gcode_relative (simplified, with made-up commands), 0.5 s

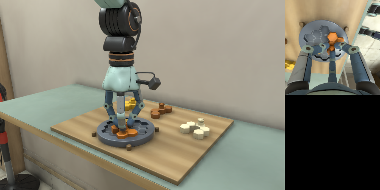R 452 72 56, -1 0 -100, -93 36 1, 16, tips 0 -18 146, 14 6 147, -12 7 146. Camera 56 -319 303, 74 61 -30, 63 -77 -1

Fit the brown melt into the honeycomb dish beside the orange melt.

G91 G1 X17.6 Y2.1 Z19.0 A0.0 B0.0 C-4.8 S40.7
M100 (thumb) 0.0 -8.2 0.2
M100 (index) 10.2 6.9 0.2
M100 (middle) -10.6 6.3 0.2
